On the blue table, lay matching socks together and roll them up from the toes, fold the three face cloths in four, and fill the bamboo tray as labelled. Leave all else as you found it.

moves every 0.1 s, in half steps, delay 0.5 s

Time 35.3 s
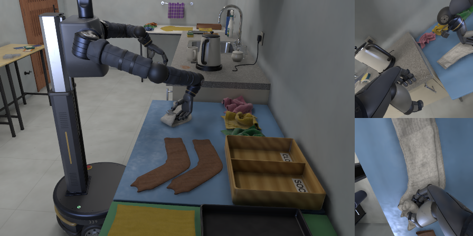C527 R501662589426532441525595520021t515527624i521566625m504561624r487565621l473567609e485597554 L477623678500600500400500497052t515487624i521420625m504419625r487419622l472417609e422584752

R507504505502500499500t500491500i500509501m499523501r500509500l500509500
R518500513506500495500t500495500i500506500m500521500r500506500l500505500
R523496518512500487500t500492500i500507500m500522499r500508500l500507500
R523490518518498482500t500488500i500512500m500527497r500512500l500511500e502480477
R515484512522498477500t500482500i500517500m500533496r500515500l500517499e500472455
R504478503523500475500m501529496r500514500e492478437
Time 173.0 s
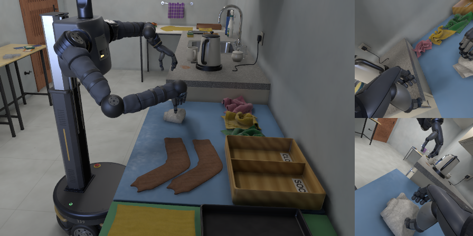C527 R505654596500598521501479598047t515516624i521577625m504578625r487578622l473579609e444620518 L492621657499600500400499497040t515481625i521426626m504426625r487425621l473423609e456578737

R501538511479500499500m500499500
R498534505484500499500t500503500i500498500m500498500r500494500l500494500
R498526501491500500500t500501500i501500500m500499500r500500499l500499500
R498514501496500500500i500501500r500501500l500501500
Ri500501500m500501500
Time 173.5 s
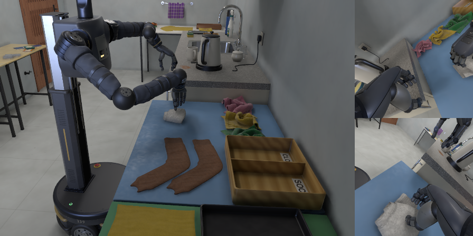C527 R505659604500600494501506600035t515521624i521572625m504572625r487572622l473574609e452616527 L492621658499600500400499497040t515481625i521426626m504426625r487425621l473423609e456578737

hold
hold
hold
Rt500501500i500499500m500499500r500499500l500499500
R501500497t500503500r500494500l500494500
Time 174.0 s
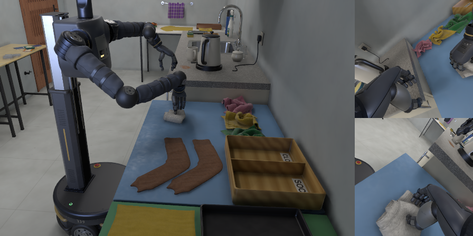C527 R505664604500599486501514599034t515522624i521572625m504571625r487572622l472574609e454616530 L492621657499600500400499497040t515481625i521426626m504426625r487425621l473423609e456578737

R500500496t501508499i500496500m500498500
R499500494498500501500t500501500i500499500m500499500r500495500l500495500
R499500494t501506499i500496499m500498499r500497500l500497500e503492496
R502500495498500501500t501511498i500494499m500496499l500497500
R502500495t501516496i500492498m500495499r500498500l500498500
R500500496498500501500i500493498m500495499
R499500494t501510497i500494499m500496499r500497500l500498500
Rm500496499l500497500
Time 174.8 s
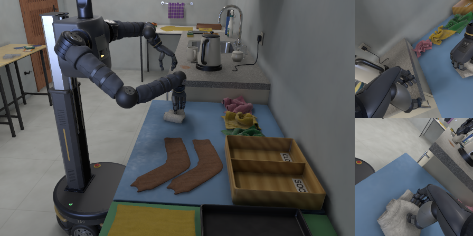C527 R505664603500599485501515599028t515526624i521569625m504569625r487565622l472568609e454616529 L492621657499600500400499497040t515481625i521426626m504426625r487425621l473423609e456578737

Ri499495499r500497500
Rt501506498i499494499m500497500r500497500l500497500
Rt501507498m500497500
R500500500
Rt501508498i500494498m500497499r500498500l500499500
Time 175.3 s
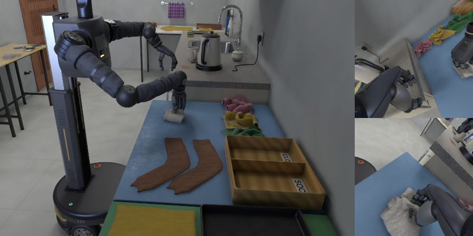C527 R505664601499599484501516599009t516539621i521562624m504564624r487563622l472565609e454615528 L492621657499600500400499497040t515481625i521426626m504426625r487425621l473423609e456578737

Ri500493498m500496499l500498500
Rt501508497r500498500
Rt501509497
Ri500493498r500498499l500499500
hold
Ri500492498m500496499
Rr500499500
Rt501510497l500499500 Lt500494500i500505500m500504500r500504500l500503500
Rr500499500 L501504497497496504500t500487500i500513500m500512500r500512500l500511500
R499500498503502501500m500496499 L502506495496490509500t500487500i500513500m500512500r500512500
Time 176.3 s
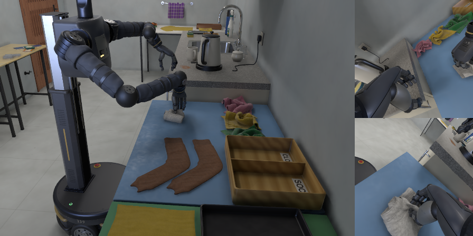C527 R505664601499599484501516599006t516539622i521560625m504560625r487557621l472559609e454615529 L492621657499600500400499497040t515481625i521426626m504426625r487425621l473423609e456578737

R501498497505502502500t501511496i499491497r500498500l501499500 L505510493494484514500t500488500i500512500m500513500r500512500l500511500
R501498497507502501500 L510514488493480517500t500496500m500506500r500505500
R500500496507502501500m501495498 L512518487492480520500t500496500m500505500r500505500l500506500
R500500496508502503500 L512518487492480520500t500495498i499504498m500502499
R499498498508502503500 L511518486492478520500t500498500i500501500m500502500
R499498498509502500500 L510520484492478520500t500499500
R501500497509502500500 L511522481491478518500i500499500
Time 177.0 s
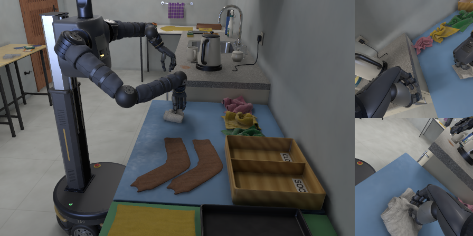C527 R505664601499599488502512599006t516539623i521560625m503560625r487556622l473557609e453615528 L493624655488599494402487484009t515466625i521442626m504441626r487440622l473438610e459579735

R501500497508502503500 L511522481489478519500
R499498498508502503500 L511522481490478521500
R499498498507502501500 L509524482492478520500
R499500498507502501500 L508524480491478518500
R499500498508502503500 L509524478491478518500
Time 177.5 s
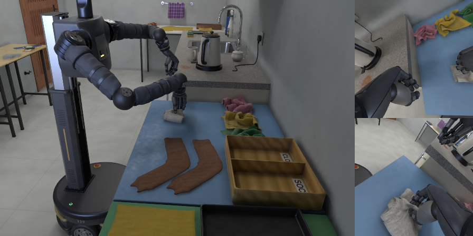C527 R505663601497600495504505600006t516539623i521560625m504559625r487556622l473557609e451617526 L495628651474595483410470468005t515463625i521444626m504443626r487442622l473441610e465583730

R501500497508502503500 L509526478492480520500e513510482
R501500497507502501500 L509526478492480520500
R499500498507502501500 L509526478492478520500
R499500498508502503500 L508528476489478519500
R500500500507502501500 L508528476489478517500
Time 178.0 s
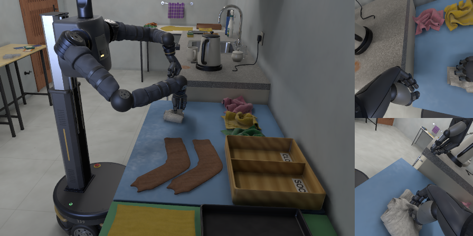C527 R505663601495600503506497600005t516539623i521560625m504559625r487556622l473557609e449618524 L498635644461586467428449454005t515463625i521444625m504443626r487442622l473441610e468587724

R500500500504502500500 L506530477488476513500
L505530475488476511500
L506532472486476507500
L505534470485474505500
L504536469484474508500
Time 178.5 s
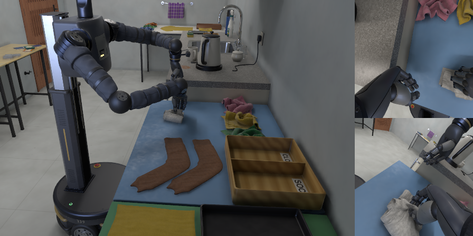C527 R505663601494599509507491599005t516539623i521560625m504559625r487556622l473557609e447620524 L500643637455574450449433446005t515463625i521444625m504443626r487442622l473441610e471592720

L503536467484474508500
L502536465485474505500
L502538461487476505500
L501538459488478506500
L501540457491482505500
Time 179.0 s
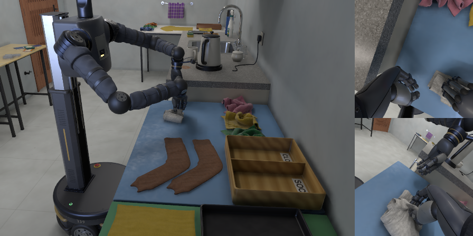C527 R505663600494599510508491599005t516539623i521560625m504559625r487556622l473557609e447620523 L501651629462564433466423446005t515463625i521444625m504443626r487442622l473441610e470599718

L499540458494486501500
L498532465496492500500e505516479
L500524478
L500512491
L499504498
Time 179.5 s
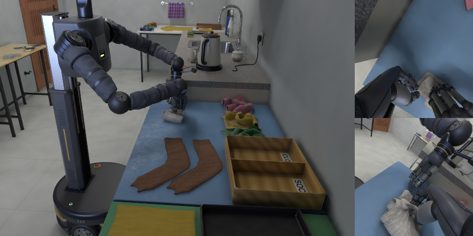C527 R505663600494599510508491599005t516539623i521560625m504559625r487556622l473557609e447620523 L503661618475553419481415450005t515463625i521444625m504443626r487442622l473441610e468608713

hold
Lm500497501
hold
Lm500496501
L500502500
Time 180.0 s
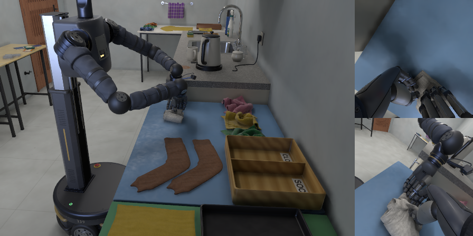C527 R505663600494599510508491599005t516539623i521560625m504559625r487556622l473557609e447620523 L502666612478552417483415451004t515463625i521444625m504445625r487442622l473441610e469610709

Lm500495501
hold
Lm499495501
hold
L500502500m499494502
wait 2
R501498497497500499500 Lm500494502
R499496494493502499500
R499496489487502500500
R498494487484502499500 Lm500494502
R499494485481502498500
R499496485479500499500
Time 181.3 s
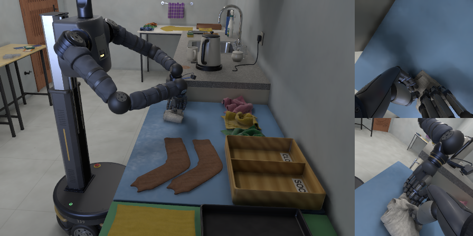C527 R505663600495600508508492599005t516539623i521560625m504559625r487556622l473557609e447620523 L502666612478552417483415451004t515463625i521444625m504444625r487442622l473441610e469610709

R500496487479500499500
R498500487478502500500l500499500
R499500485475502499500
R499502485475500499500t501512496
R500500487475500499500
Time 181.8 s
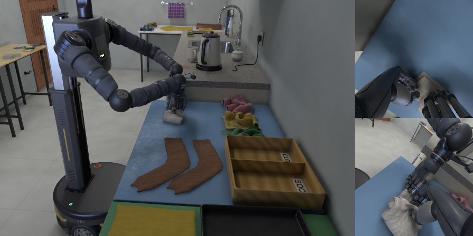C527 R504661596495600493509507599005t516539623i521560625m504559625r487555622l473557609e449616522 L502666612478552417483415451005t515463625i521444625m504443625r487442622l473441610e469610709

R498502487476500501500
R499500489480500501500r500499500
R500500491485500501500i500491497 Lm499494503
R502500495491500500500
L501502502
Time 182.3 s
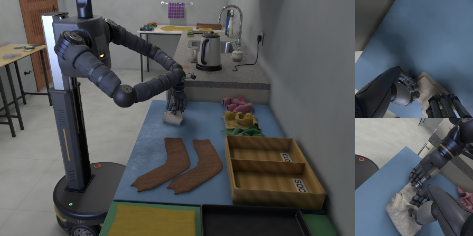C527 R504661591496596471510529595005t516539623i521560625m504559625r487555622l473556609e453612524 L502666612478552417483415451005t515463625i521444625m504443625r487442622l473441610e469610709

hold
Rt501513495
Lm500495501
hold
hold
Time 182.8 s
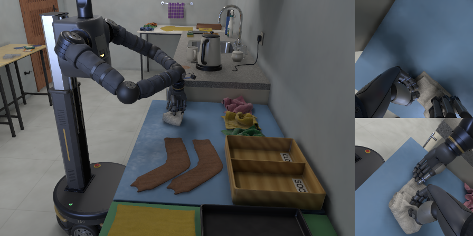C527 R504661589495592460510540591005t516538623i522559625m504559625r487555622l473556609e456610526 L502666612478552417483415451005t515463625i521444625m504443626r487442622l473441610e469610709

R500502500494500501500
R501504502489500501500t501509497i499494498m500497499r500501500l499501500 L500504500
R501504502487500502500t500500499i499500500m500501500r500505500l499506500 Lm500495501
R500504500487500500500t499493501i500504501m500504501r500508500l499509500
R501504502487500500500t499489501i500508500m500507500r501509499l500509500
R501504502487502502500i500506500r500506500 L501502502
R500502500489502501500t500490501i500509500m500507500r500508500l501507500
R499498498489502501500t500496500m500503500r500504500l501505500
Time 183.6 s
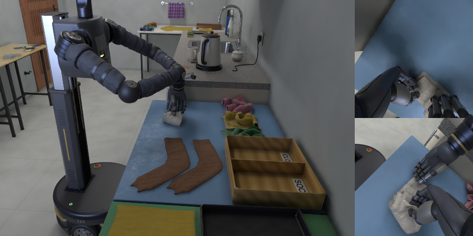C527 R504662589495588453510547588008t516537623i521559625m504560625r487558622l472559609e457609528 L502666612478552417483415451005t515463625i521444625m504443625r487442622l473441610e469610709

R501496497492502502500t500494500i500510500m500506500r500507500l500507500 L500502500
R501496497492502502500t500498500m500503500r500503500l500504500
R501496497489502501500t500494500i500509500m500506500r500506500l500507500
R499496498489502501500t500496500l500504500 Lm500496502
R499496498492502502500t500494500i500508500m500506500r500507500l500506500
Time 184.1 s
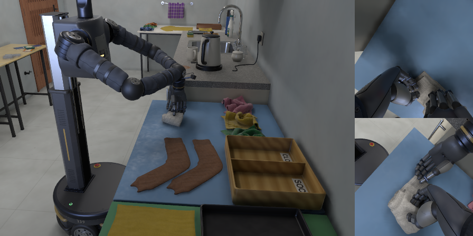C527 R503662589493583445511556583029t515525625i521570625m504568625r487568622l473570609e460608532 L502666612478552417483415451005t515463625i521444625m504443625r487442622l473441610e469610709

R499496498492502502500
Rm500503500r500503500
R500498500i500501500
Ri500499500
Ri500498500 L500504500
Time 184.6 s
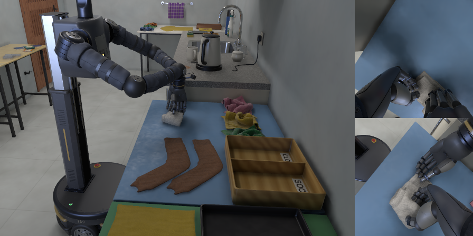C527 R503660588491578438511563577046t515518624i521582625m504576625r487577622l472579609e462606535 L502666612478552417483415451005t515463625i521444625m504443626r487442622l473441610e469610709

Ri500497500 Lm499497501
Rt500498500m500502500r500502500l500502500
R500500496506502499500t500496500i500500501m500504500r500503500l500504500e497496486 L500494504
R500500491516504496500t500498500i500499500m500501500r500501500l500501500 L499478512t500501500i500499500m500495501l500499500
R497498486522506495500t500494500i500504500m500505500r500505500l500505500 L497460524504506498500t500507500i500492501m500489501r500493500l500493500
R495500485525506496500t500499500i500501500m500501500r500501500l500502500 L494448537509516495500m501494499
R495500487525506496500t500493500i500507500m500508500r500508500l500507499 L492446547512524494500t500506500i500494500m500498499
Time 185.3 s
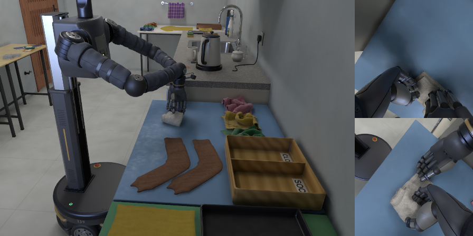C527 R503660588490577437511564576049t515516624i521581625m504578625r487579622l472581609e462606536 L502666612478552417483415451005t515463625i521444625m504443625r487442622l473441610e469610709

R495502487524506494500t501499500i500501500m500502500r500501500l501501500 L492448554516528492500t500501500i500500499m500504499r501500500l500500499
R496504488524506494500t501495500i500505500m500505500r500505500l500504499 L491452552516528492500t500507500i500493500m500495500r500493500l500493500
R496508488527506495500t500499500i500501500m500501500r500501500l500500501 L492456547515530490500t500511500i500489500m500490500r500489500l500489500
R495510489530506493500t500496500i500503500m500503500r500503500l500503499 L490460539516528487500r500490500
R495510491529506492500t500498500i500501500m500501500r500501500l500501500 L491462531517526485500
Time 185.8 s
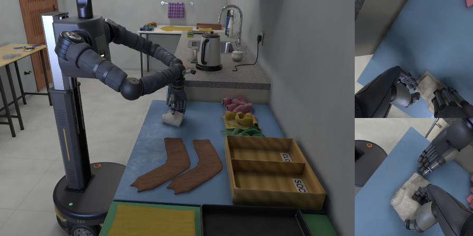C527 R503660585491587451517550585057t514511625i521583625m504583625r487583622l472586609e457608525 L501657619473556422477417449019t515469625i521437626m504434626r487436622l473434610e469604715

R496510493529506492500t500498500i500502500m500502500r500502500l500502499 L490464525517524485500
R495510494529506492500t500500499i500499500m500500501r500500499l499501500 L492464524516524483500
R495510494529504492500t500501500i500499500m500500501l500501500 L493466522518524482500
R498512496529502492500i500500499m500499500r500499500l500501500 L491468518518524482500
R499512498531500491500t500504500i500499500r500494500l500496500 L490470516516524483500e505472502
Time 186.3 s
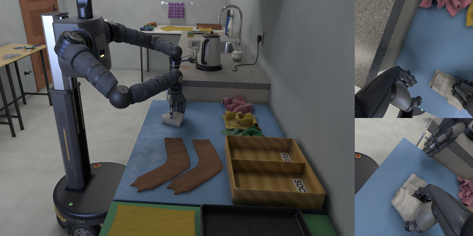C527 R502662583494597478525523594067t515506625i521588626m504588625r487588622l473589609e446613514 L498644633461572442453431446039t515480625i521426625m504426626r488426622l473424609e470595720

R499512498531500491500t500509500i500497500m500498499 L491470518516524483500
R499510498521500494500t500504500r500494500l500495500 L491472518516524483500
R499504498510500497500t500498500i500499500m500499500r500503500l500502500 L493474517516524483500
Rl500502500 L494476519519524484500
L492476520518524482500
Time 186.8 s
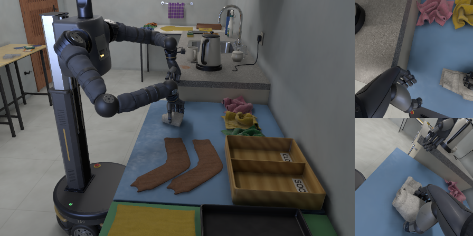C527 R501665583502600507528493596066t515507624i521588625m504587625r487587621l473588609e434619508 L496636640464586464430449449040t515481625i521426625m504426626r488425622l473423609e471588721

Rl500502500 L492478520513526482500
L494478523509526482500
L493480526506526481500
L493482526505526479500
L493482526505528479500
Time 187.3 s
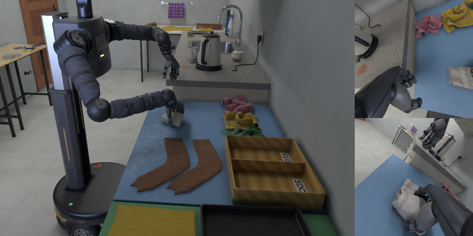C527 R501666583505598517528482594063t515508624i521586625m504586625r487586621l473587609e430621507 L494629646473595486413470461040t515481625i521426625m504426626r488425622l473423609e471582722

Rl500501500 L494482528503528480500
L495486525503524483500
R500500500 L496492518503518487500
Rl500500499 L498496510503510492500
hold
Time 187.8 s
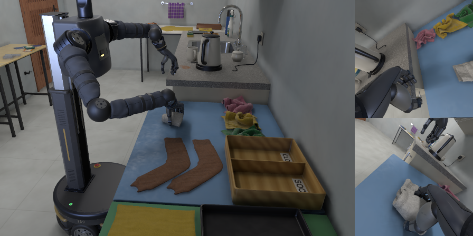C527 R501666583505598517528482594063t515508624i521586625m504586625r487587621l472589609e430621507 L493624652488599497403487480040t515481625i521426625m504426626r488425622l473423609e464579731

hold
Rl500501499 L500500500
Rt500501500i500499500m500499500r500499500l499504499
R501498502498500501500t500504500i500498500r500494500l499497499
R502496504496500502500t500511500i500494500m500497500
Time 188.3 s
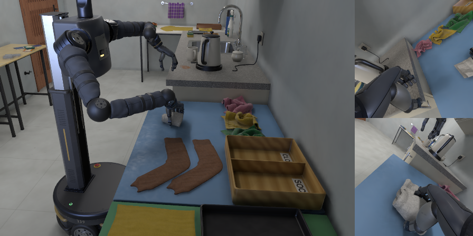C527 R501666583505598517528482594064t515507624i521586625m504586625r487587621l473587610e430621507 L493621657500600501400500497040t515481625i521426625m504426626r488425622l473423609e457578737

R503496505496498500500t501518499i500491500m500495500r500495500
R502496508496498500500t501518498i500490499m500494499r500496500l500498499
R502494508496498502500t501515497i500490499m500492499r500494500l500495500
R501494506496498502500t500511497i500490499m500492499r500492500l500492500
R503496505494498501500t500508498i500491499m500493500r500492500l500492500
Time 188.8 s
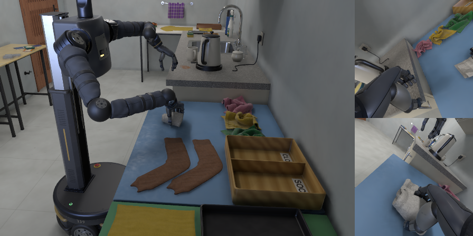C527 R502666584504599515528484595054t515514624i521582625m504584625r487582621l473582610e431621507 L493621657500600501400500497040t515481625i521426625m504426626r488425622l473423609e456578737

R504496507t500507499i500492499m500494500r500493500l500494500
R502496508496500502500t500506499i500494499m500495500r500495500l500495500
R501496506495500503500t500506499i500494499m500495499r500495500l500496500
R501494506494498501500t501506499m500496500r500496500l500496500
R504494507496498500500t501506499i500495500m500496500r500496500l500496500
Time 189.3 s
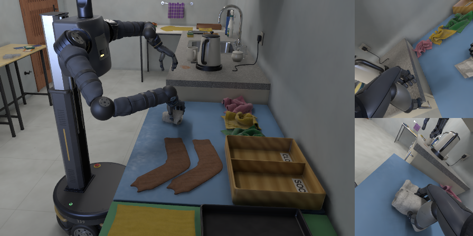C527 R502665585503599511526489596023t516533621i521569624m504573624r487572621l473573609e434620509 L493621657500600501400500497040t515481625i521426625m504426626r488425622l473423609e456578737

Rt501506499i500495500
Rt501507498i499494499m500496499r500497500l500497500
Rr500497500l500497500
Rt501508498i500493498m500496499r500497500l500497500
hold
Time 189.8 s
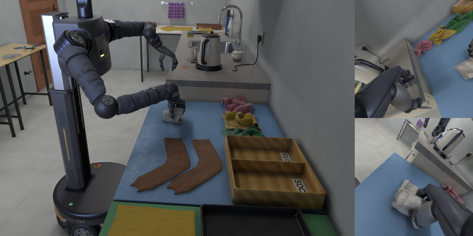C527 R503663587502600507525493596014t516537622i521565624m504567624r487565621l472567609e437619510 L493621657500600501400500497040t515481625i521426625m504426626r488425622l473423609e457578737

Rm500496500r500498500
Rt501509497l500499500
Ri499493498m500496499r500498500
Rl500498500
hold
hold
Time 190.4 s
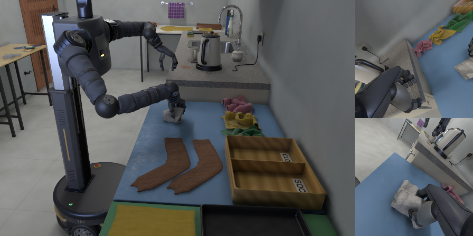C527 R503663587502600507525493596011t516537622i521563624m504564625r487561622l472562609e437619510 L493621657500600501400500497040t515481625i521426625m504426626r488425622l473423609e457578737

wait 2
R500500504493500504500
R500498509487498505500r500499500
R503492514478498505500
R504486516472498507500
R505480515471498508500t501510497i500493498
R504478512470498507500
R505472509470498507500m500496499
R505468509469498509500i500492498r500499500
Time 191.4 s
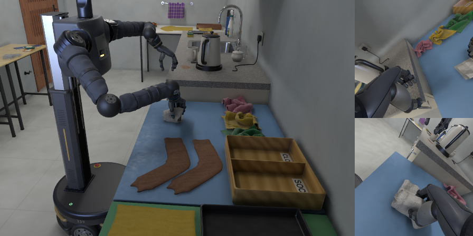C527 R503663588499600497524503597011t516537622i521563624m504564625r487560622l472561609e442617513 L493621657500600501400500497040t515481625i521426625m504426626r488425622l473423609e457578737

R504464507471500508500
R505460504472502507500t501511496r500498500l500499500
R505448502472504507500m500496499
R504438500472506507500e541446535
R506434499472506507500
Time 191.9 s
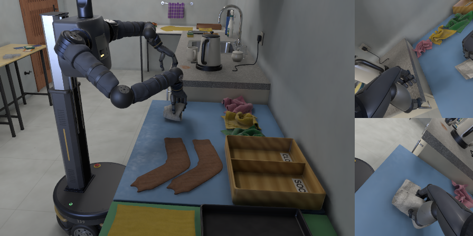C527 R504656590492595469521532592011t516537623i521562624m504563624r487560622l472561609e454609523 L493621657500600501400500497040t515481625i521426625m504426626r488425622l473423609e457578737

R505434497474506506500e532440533
R504438494480506506500t501512496e525436519
R503444487488508504500e518434504
R501448479495510503500e508442489
R499448471496512502500i499492498
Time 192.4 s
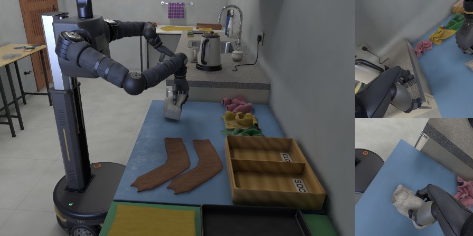C527 R505643590485584448522554581010t516536623i521561624m504562624r487559622l472560609e465597532 L493621657500600501400500497040t515481625i521426625m504426626r488425622l473423609e457578737

R497450463498512501500l500499500e496464475
R498452456498510501500r500499500e492454466
R495454451498510501500e487452462 Le499494503
R494456449498510501500e484452461
R495466455498510501500e484464468
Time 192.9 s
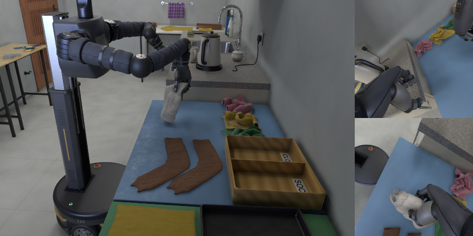C527 R505627586478576439525565571010t516536623i521561624m504562624r487559622l472560609e468581532 L493621657500600500400500497040t515481625i521426625m504426626r488425622l473423609e457578737

R496478466498506501500m501496499e489478479
R498488483e495492491
Rt502513496
Rr500499500
hold
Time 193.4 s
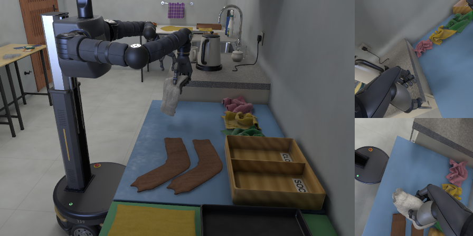C527 R504614572471575440532567567010t515536623i521561625m504562624r487558622l472559609e465569522 L493621657500600501400500497040t515481625i521426625m504426626r488425622l473423609e457577737

R500500500500502500500i500492498r500498499l500499500
hold
Rt502514495m500496499
hold
hold
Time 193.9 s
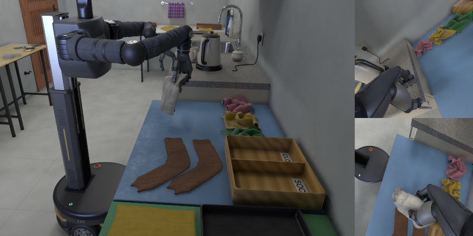C527 R504612570470574440532567567010t515536623i521561625m505561625r487558622l472559609e464568521 L493621658500600500400500497040t515481625i521426625m504426626r488425622l473423609e457577737

Ri499492497
hold
hold
Rm500496499
hold
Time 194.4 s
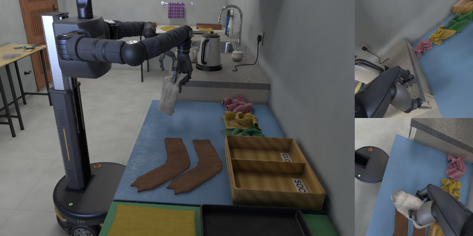C527 R504612570469574440533567566010t515536623i521560625m504561625r487557621l472558609e464568521 L493621657500600501400500497040t515481625i521426625m504426626r488425622l473423609e457577737

hold
hold
hold
hold
hold
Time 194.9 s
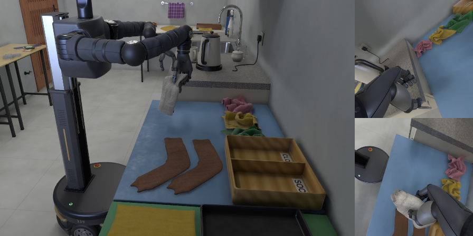C527 R504612570469574440533567566010t515536623i521560625m504561625r487557621l472558609e464568521 L493621657500600501400500497040t515481625i521426625m504426626r488425622l473423609e457577737

hold
hold
hold
hold
hold
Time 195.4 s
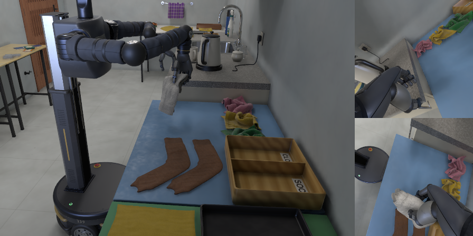C527 R504612570469574440533567566010t515536623i521560625m504561625r487557621l472558609e464568521 L493621657500600501400500497040t515481625i521426625m504426626r488425622l473423609e457577737

hold
hold
hold
hold
hold
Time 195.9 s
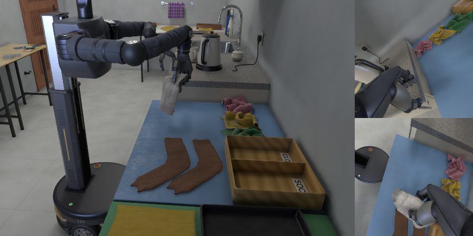C527 R504612570469574440533567566010t515536623i521560625m504561625r487557621l472558609e464568521 L493621657500600501400500497040t515481625i521426625m504426626r488425622l473423609e457577737

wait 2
B500500496
B500500489
R499500498 B500500482
B500500475
R498500496 B500500468
B500500461
L501498497 B500500456
